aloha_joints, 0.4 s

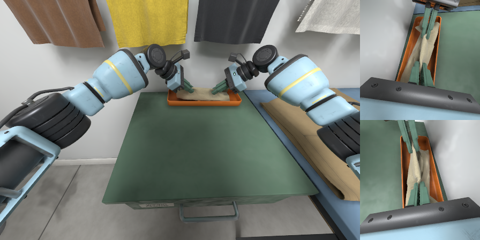R joints 116 28 -61 55 103 -76 -77, 725 -159 856, 19 68 -71, 96 3 29, 3. L joints 121 8 -71 51 98 -61 -59, 720 -49 868, 24 -67 -70, -95 -2 -31, 7. Torso joints 249. Base. Head 0 45. Camera 243 0 1151, 71 0 -71, 0 -100 0
[2.119, 0.137, -1.243, 0.896, 1.711, -1.069, -1.026, 0.06, 2.021, 0.486, -1.058, 0.953, 1.794, -1.320, -1.344, 0.03, 0.249, 0.000, 0.000, 0.000, -0.002, 0.785]

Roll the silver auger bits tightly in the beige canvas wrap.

[2.122, 0.200, -1.264, 1.052, 1.620, -0.978, -0.957, 0.06, 2.006, 0.545, -1.034, 1.083, 1.761, -1.246, -1.334, 0.01, 0.249, 0.000, 0.000, 0.000, -0.003, 0.783]
